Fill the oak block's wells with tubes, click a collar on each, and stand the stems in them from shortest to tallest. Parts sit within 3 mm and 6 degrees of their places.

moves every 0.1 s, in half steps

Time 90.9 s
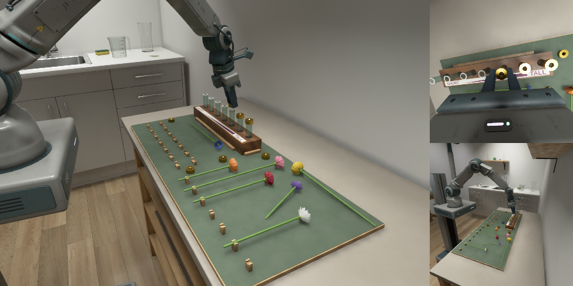C526 R516578490521595522536513408025e456470423

hold
R502514500
R502526500
R501524504
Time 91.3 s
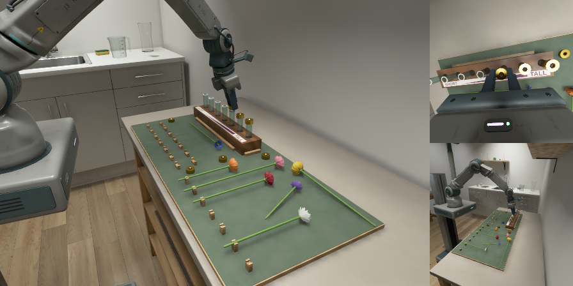C526 R516580490521595521536513408025e457472423

R497512507
R497504505498500498500
R498504500493500497500
R500506500485500495500
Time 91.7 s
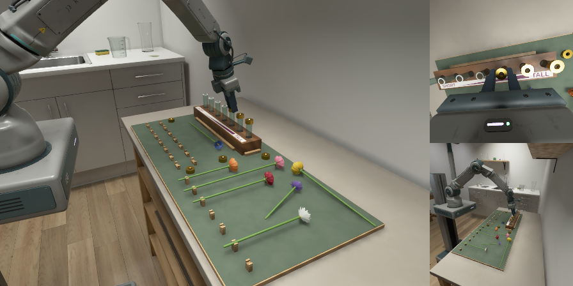C526 R516582491522596519536511407025e457473426

R500506500480500492500
R500510500484500493500
R500514498
R500508498
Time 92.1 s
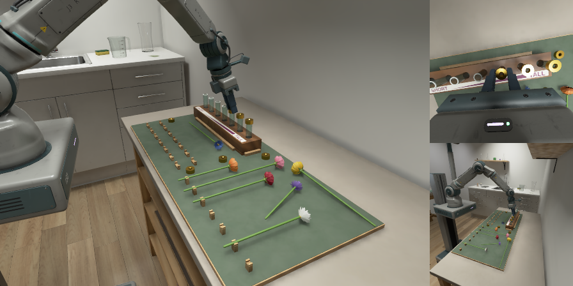C526 R516584491526596509537499407025e454473433

R500502498
hold
hold
R500502498500502502516
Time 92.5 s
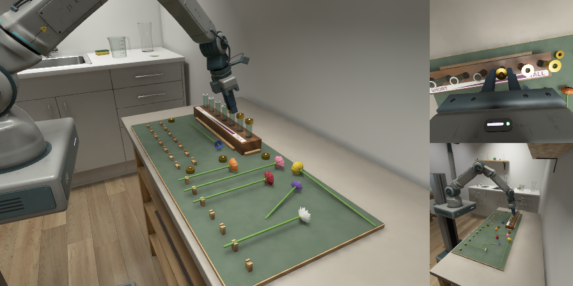C526 R516584491526596510537500407025e454473433

hold
R502500500500500500500
hold
R498490500
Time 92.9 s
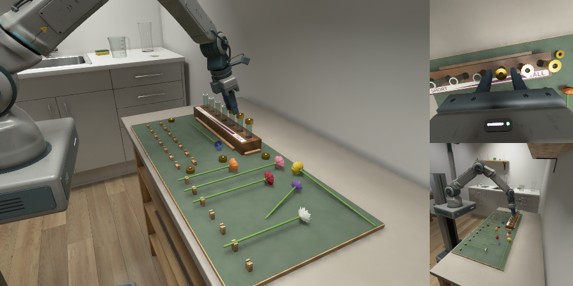C526 R516584491525596509536500407041e454474432

R496478499
R498454490500506500500
R503428479500516500500
R518418453500528500500
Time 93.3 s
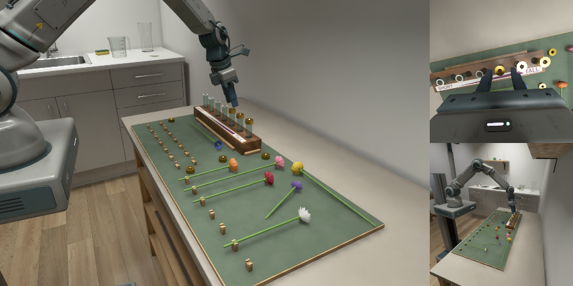C526 R515577490526596509533500406041e451468430

R537430420500540500500
R553468398500550502500
R560514392500554502500
R559556399500556500500e535528492
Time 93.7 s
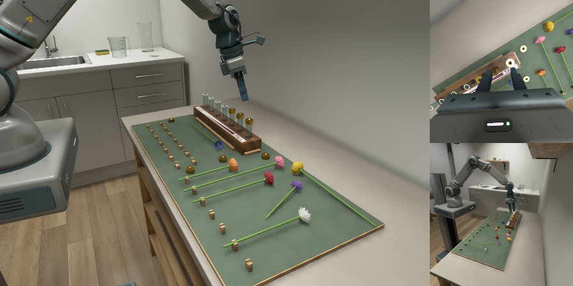C526 R526567469527596499497500400041e450464424

R556584410500556500500
R547600424500550500500
R538606442498544498500
R528594461498534498500
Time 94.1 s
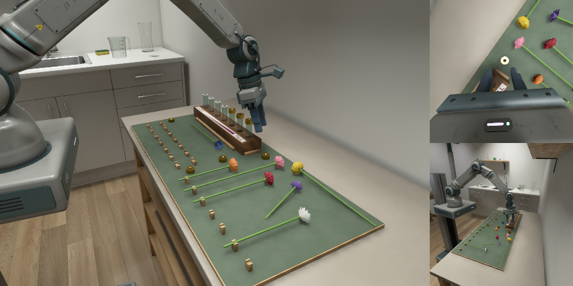C526 R535584453525596490463500407041e460476426

R518568478500520500500
R508538488500510500500
R501514496
hold
